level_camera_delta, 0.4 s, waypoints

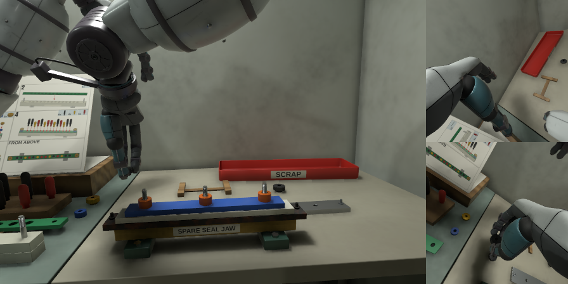R -186 136 512, 1 100 -1, -5 1 100, 20, tips 21 34 153, 34 74 155, 9 74 154. L -217 -70 660, 0 100 0, -53 0 -85, 119, tips 21 13 152, 30 -130 154, 6 -130 154. Base. Camera 242, -1 17 98, 100 3 0

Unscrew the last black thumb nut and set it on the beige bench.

R495570510501500500485t501516496i498491497m500493497 L500501500500500500500 B500500500
